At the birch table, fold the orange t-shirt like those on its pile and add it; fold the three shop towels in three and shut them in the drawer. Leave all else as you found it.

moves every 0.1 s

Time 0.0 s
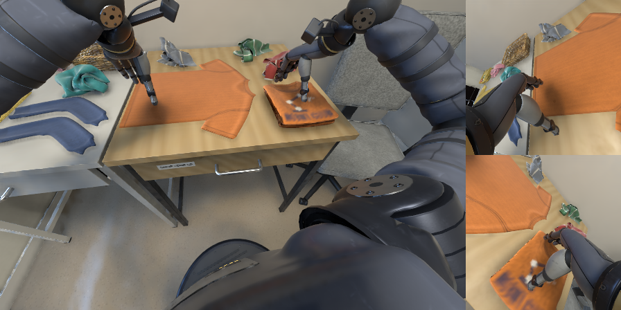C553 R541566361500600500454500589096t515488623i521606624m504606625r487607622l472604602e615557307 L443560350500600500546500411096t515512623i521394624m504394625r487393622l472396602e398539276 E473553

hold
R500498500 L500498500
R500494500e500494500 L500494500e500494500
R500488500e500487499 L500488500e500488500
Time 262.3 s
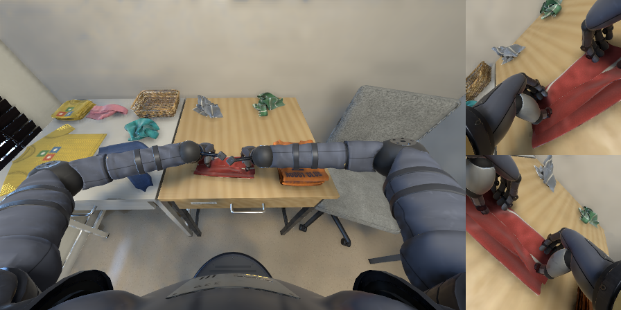C552 R513648351497600500482499598030t515525625i521569625m504569625r487570622l473572609e594575306 L474648356504600500483501401027t515474624i521432625m504432625r488431622l472429610e396585297 E500552

R501504498t501479500i500517500m499521500r500516500l500517500 L499504499t502519500i501477500m501479500r500484500l500484500
R501503497t502466498i500524500m500527499r501518501l500520498 L499504497t502531499i500467498m501472499r500478500l500480498
R501503496t502461496i500520500m500533497r500521499l500516496 L499503496t502538497i500465495m501462496r500482501l500481495
R501503496t501467494i500514499m500528496r500515499 L499503496t501536494i499485499m500472497r500484499l500488496
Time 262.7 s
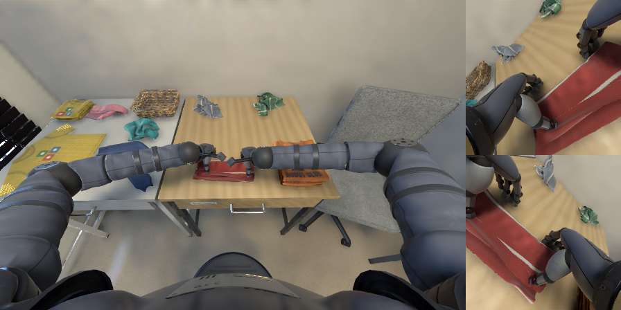C552 R513649350497600500483499598094t517491623i521595626m504603624r488594622l473595607e594575305 L473649355504600500483500401096t518508623i522393623m505396623r488408622l472405607e395585296 E500552

R501503496t500480494m500508499l500505498 L499503496t500524493i499500501m499493500r500489499
R501501496t498492497i500502500m500493502r500502500 L499501497t498511496i500508503m499507503l500497499
R501500496t498500500m500488503l500502499 L499501497t498498501r500497500l500498499
R501501497t499506502i500499500 L499502497t498487505m500505502l500498499
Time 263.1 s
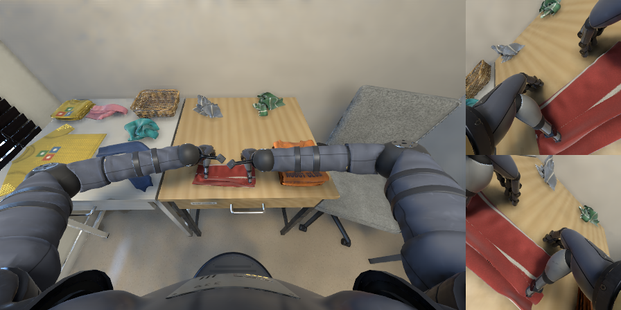C552 R514649348497600500483499598096t516479620i521599625m504600625r487598622l473598605e595576304 L473649353504600500483501401096t516521620i521399625m504395625r487399621l472400605e395585295 E500552

R501502497t499514505i500499500 L500504496t499486505m500505501
R501503497t499516504 L499504496t499488504
R501503497t499516503m501498500 L499504496t500489503m500506501
R501504497t499516502l500499500 L499505497t500490503m500505500
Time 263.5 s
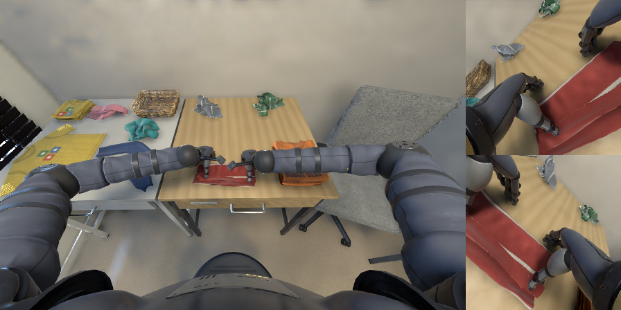C552 R514649347497600500483499598093t515490622i521598625m504599625r487598622l472599605e595576304 L473649352504600500483501401096t515512623i521399625m504399625r487398622l472399604e394585295 E500552

R501504498t501513501m501498500 L499505497t500490502m500504500
R501504498t501508499 L498504497t500490502
R501504499t501506498m500500501l500501500 L498504498t501492502m500499500
R501503498 L498504498t501493502m500498500
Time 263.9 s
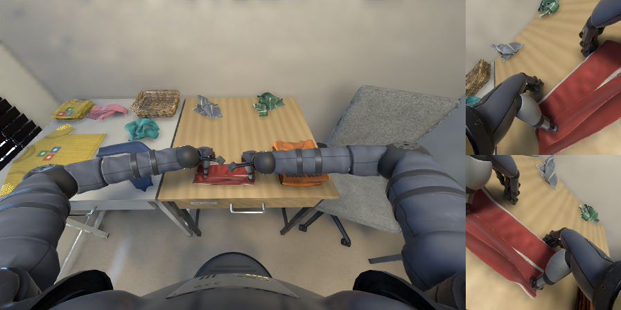C552 R514649346497600500482499598086t515497622i521598625m505598625r487598622l472599605e596576304 L473649351504600499483500401092t514507624i521399625m504401625r487398622l472399604e394585295 E500552

R501503497t500502500m499500500 L499504497m500497500
R501503497t500501501m499500500 L499504497t501495501
R501503497m499499500 L499504497t501497501
R501503497t499498501 L499504496
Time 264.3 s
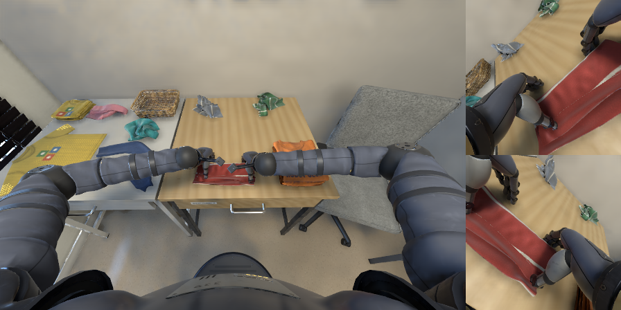C552 R515649344497600500482499598083t515500623i521598625m504598625r487598622l473599605e596577303 L472649350504600499483500401089t515503626i521399625m504399625r487398622l472399604e393585294 E500552

Rt499497501 L499504496t501500500
R500504499 L498504496t501502499
Rt500498501 L498504496501499500500t501503499
R501504499 L499504497t501504499
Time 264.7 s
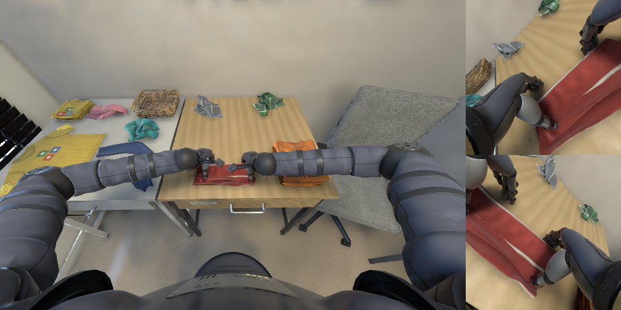C552 R514649344497600500482499598084t515499624i521598625m504598625r487598622l473599605e596577303 L472649348504600500484500401089t515503625i521399625m504399625r487398622l472399604e393585293 E500552

Lt501505499
Lt500505499
Lt500505499
hold
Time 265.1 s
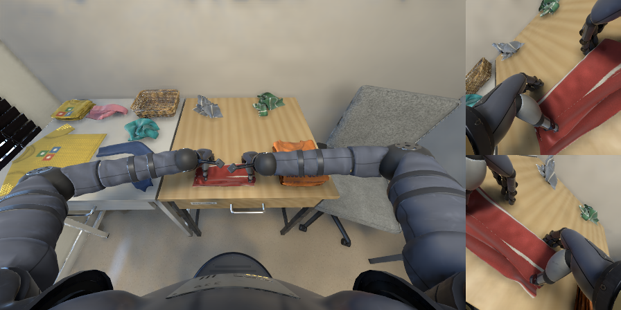C552 R514649344497600500482499598084t515499624i521598625m504598625r487598622l473599605e596577303 L472649348504600500484500401094t516508624i521399625m504399625r487398622l472399604e393586293 E500552

hold
Rt501497500
R501503499t500506500i500495500m500495500r500495500l500499501 L499501499t500495500i500505500m500505500r500505500l500504502
R501499499t500513500i500488500m500488500r500488500l500493503 L499496499t499487500i500512500m500512500r500512500l500510504
R501493500i500488500m500488500r500488500l500491504 L500490500i500511500m500512500r500512500
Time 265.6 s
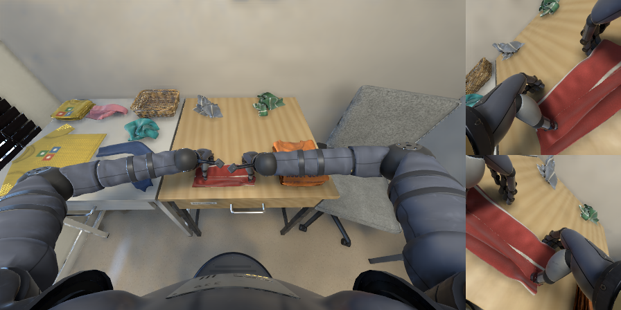C552 R515648344497600500483500598068t515506624i521590625m504590625r487590622l473594608e597576303 L472648347503600500484500401078t515500624i521408626m504407625r488407622l472406607e392585293 E500552

R501483502500500502500t500512500i500488500m500488500r500488500l500489503 L500483503501499500500t500488500i500510500m500512500r500512500l501508503
R502476502500499503500t500511500i500488500m500488500r500488500l500488501 L501478504501497501500t500487500i500511500m500512500r500512500l500512501
R504474502499498505500t500510500i500488500m500488500r500488500l500489500 L502476507502495501500t500487500i500511500m500512500r500512500l500514501
R506474503499498506500t500508499i500496499m500498499r500495500e516483494 L503477511502493501500t500489500i500511500m500512500r500512500l500511500
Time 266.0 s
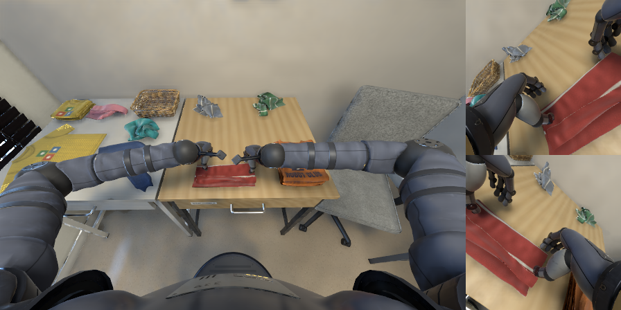C552 R516638345491600499481499598040t515520624i521575625m504575625r487575622l473579609e601572302 L472638350503600502490503401049t515485624i521421626m504422625r488422622l472422610e393583295 E500552

R508474504499498506500t502522495i500489498m501495498r500495500l499494500 L503480514502493502500t500491500i500505500m500505500r500505500l500503500
R508475504499498505500t500499500i500499500m500499500 L503485516502493502500t500498500i500506500m500504500r500504500l500503500
R508475504499498506500t501509498i500492499m500494499r500499500l500498500 L503490518502493501500t500497500m500502500
R509476504498498507500t499490502i500503501m500499501 L504494518502492501500t500499500e514496512
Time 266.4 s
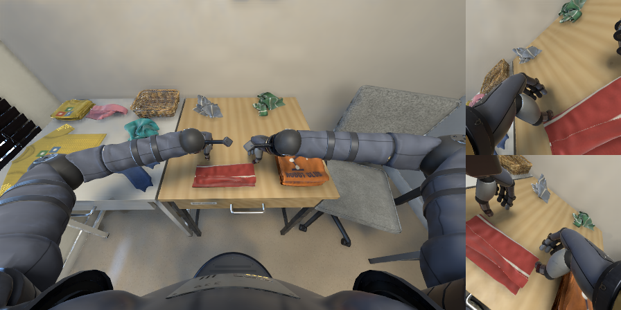C552 R519626346482598497478499598026t516529623i521569624m504572624r487573622l472575609e608565298 L474632358500600505501505400037t515480624i521428626m504428625r488427622l472425610e398581299 E500552

R510477505496497510500r500501500 L504497520502490501500t500492499i500504499m500503499
R511477505496496513500 L505499522502489501500t500498500i500502500m500501500
R512478506496497513500 L506500524502490500500i500499500
R512478506496497512500 L506500525502490500500
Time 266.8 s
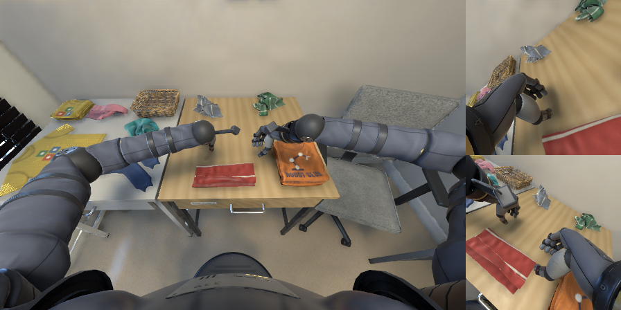C552 R523616348465593490473500596036t515521624i521573625m504572625r487573622l473575609e616561291 L476632368498600507517507402033t515477624i521429625m504429625r488428622l472425610e406581304 E500552

R511479506497497512500 L505500525502490500500m500499500
R511480506497498511500e511490488 L506500525502491501500t500501500
R511482505497498510500 L506500526502492501500
R511483505497498509500 L506500525502493500500
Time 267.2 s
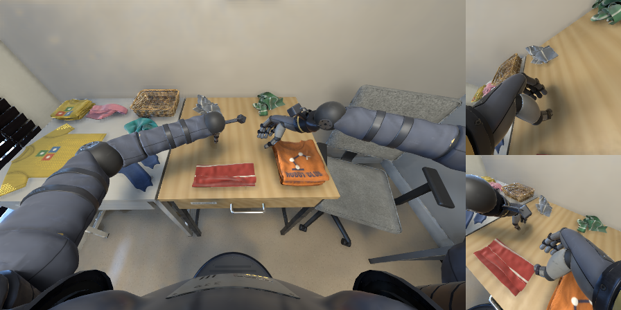C552 R528607351451586485470500595036t515521624i521573625m504572625r487573622l473575609e621556285 L478631380496600509530510405035t515478624i521428625m504428625r488428622l472425610e417582309 E500552

R508486504498498507500 L505500519501494500500e518496507
R505490503499498505500 L503500513501496500500
R502496501499499503500 L501499506501498500500
R500499500 L500500501
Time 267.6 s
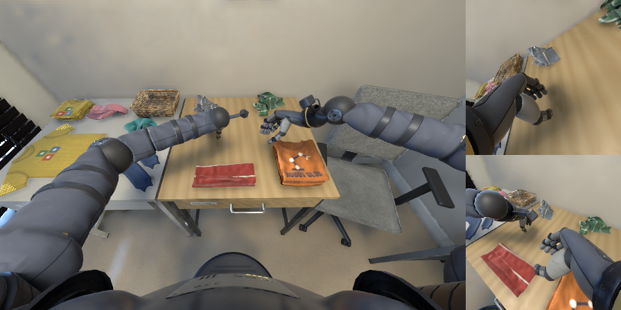C552 R529603352445582482468499595036t515521624i521573625m504572625r487573622l473575609e622557283 L480631384496599510535511407035t515478624i521428625m504428625r488428622l472425610e423581311 E500552

L499500500
hold
B501500500
B509500500
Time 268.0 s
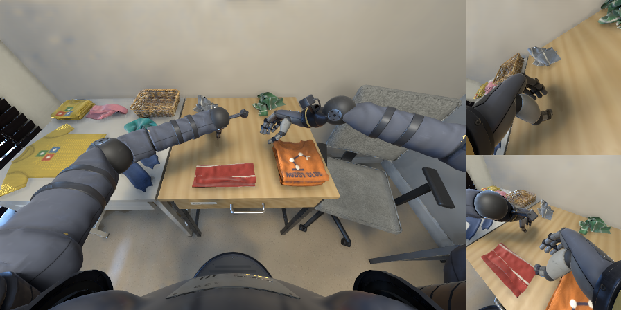C552 R529603352445582482468499595036t515521624i521573625m504572625r487573622l473575609e622557283 L480631385496599510535511407035t515478624i521428625m504428625r488428622l472425610e423581311 E500552

R500500500 B522500500
B535500500
B546500501
B554500501
